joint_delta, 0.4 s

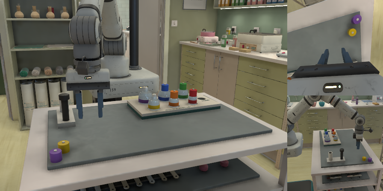R joints 21 43 82 0 56 -10, 642 -225 97, -1 1 -100, -19 -98 0, 42. Torso joints 520. Base. Camera 1320 -330 351, -89 35 -29, 36 93 1

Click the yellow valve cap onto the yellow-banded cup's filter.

R547606355498537455500 B500500500
